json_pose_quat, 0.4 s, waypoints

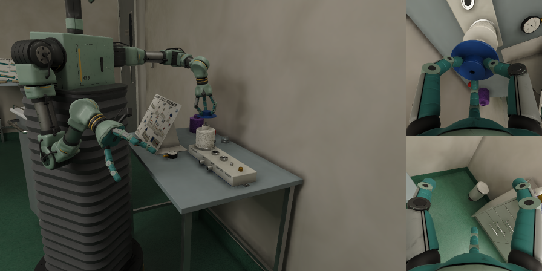R 497 -276 238, 88 -12 -46, -11 -99 5, 142, tips 0 -82 147, 71 41 147, -71 41 147. L 459 413 246, 12 16 -98, -59 -78 -20, 46, tips 0 28 146, 28 -16 146, -29 -16 147. Base. Camera 957 -920 547, -34 89 -29, 93 37 5
{"right": {"position": [0.497, -0.276, 0.238], "rotation": [0.050, 0.854, -0.032, 0.517], "gripper": 0.142, "thumb": [0.000, -0.082, 0.147], "index": [0.071, 0.041, 0.147], "middle": [-0.071, 0.041, 0.147]}, "left": {"position": [0.459, 0.413, 0.246], "rotation": [0.094, -0.944, 0.314, -0.033], "gripper": 0.046, "thumb": [0.000, 0.028, 0.146], "index": [0.028, -0.016, 0.146], "middle": [-0.029, -0.016, 0.147]}, "base": [0.000, 0.000, 0.000]}

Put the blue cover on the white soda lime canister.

{"right": {"position": [0.496, -0.275, 0.239]}, "left": {"position": [0.463, 0.405, 0.233], "rotation": [0.098, -0.934, 0.341, -0.037], "gripper": 0.031, "thumb": [0.000, 0.020, 0.143], "index": [0.012, -0.010, 0.141], "middle": [-0.012, -0.008, 0.141]}}
